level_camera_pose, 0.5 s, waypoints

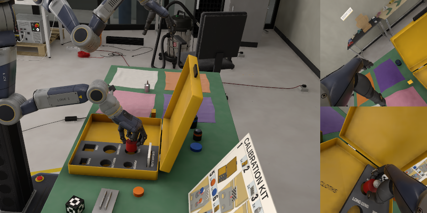R -68 698 938, 0 100 0, 100 0 -5, 34, tips 15 23 124, 25 71 125, 6 73 125, -10 43 56, -22 41 51. L 15 392 1294, 0 100 0, -100 0 5, 96, tips 15 12 123, 21 -106 124, 4 -106 125, -13 -107 122, -28 -104 102. Base. Camera 771, 3 50 87, 100 -6 0
R483674485500600500600500495034t500500500i500500500m500500500r500500500l500500500 L504598573500600500400500505096t500500500i500500500m500500500r500500500l500500500 B500500500

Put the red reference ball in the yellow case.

R483678485500600500600500495020t501519495i499490498m500491497l501500500 B499500500
